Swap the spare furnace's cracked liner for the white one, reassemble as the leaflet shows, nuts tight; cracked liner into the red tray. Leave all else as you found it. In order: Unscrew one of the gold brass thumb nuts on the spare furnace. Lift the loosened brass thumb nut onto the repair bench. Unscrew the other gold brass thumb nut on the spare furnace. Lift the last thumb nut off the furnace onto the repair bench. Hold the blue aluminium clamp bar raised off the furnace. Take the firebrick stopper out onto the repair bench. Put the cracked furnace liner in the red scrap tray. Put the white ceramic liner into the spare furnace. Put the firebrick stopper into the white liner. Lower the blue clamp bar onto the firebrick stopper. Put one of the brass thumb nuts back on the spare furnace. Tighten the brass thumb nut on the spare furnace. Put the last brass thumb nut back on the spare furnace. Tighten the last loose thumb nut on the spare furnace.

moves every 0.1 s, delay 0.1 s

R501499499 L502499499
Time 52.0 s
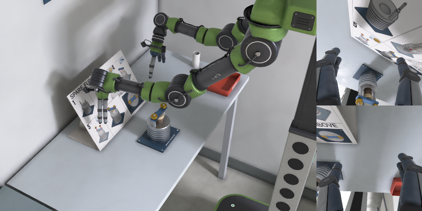C540 R503825707499600499538501593126t500425646i512574647m488574647e586766682 L446825627499600502501498600126t500575645i512426647m488426647e527760578

hold
hold
L501499500
hold
R502499500
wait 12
R501498498t500501500i500499500m500499500 L503498499t500499500i500501500m500501500
R504494492500501502500t500509500i500491500m500491500 L510497500502500500500t500491500i500509500m500509500
R507488483500502504500t500512500i500488500m500488500 L519495501505501500500t500488500i500512500m500512500
R513481471501503507500t500511499i500489499m500489499 L532492502509502500500t500489500i500511500m500511500
R517474461501503509500t500510499i500490499m500490499 L543489502512502499500t500489500i500511500m500511500
R521469453501504511500t500511500i500489500m500489500 L552488502515502499500t500489500i500511500m500511500
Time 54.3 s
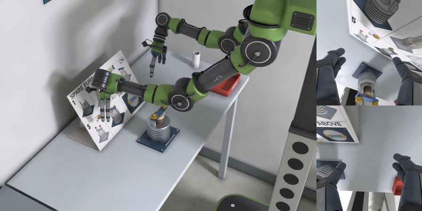C540 R504822702494600500539502592105t500438646i512560647m488560647e594772676 L451824627499600507502493600106t500562646i512439647m488439647e535767574

R522466448501505512500t500512500i500488500m500488500 L557487503516502498500t500489500i500511500m500511500
R522465446500505513500t500512500i500488500m500488500 L556488504516503498500t500489500i500511500m500511500
R522464445500505513500t500512500i500488500m500488500 L552488504515503498500t500489500i500511500m500511500
R521466448500505512500t500501500i500499500m500499500 L542491504513502499500t500489500i500511500m500511500
R519469453500504511500t500512499i500491500m500491500 L532493503510502499500t500496500i500503500m500503500
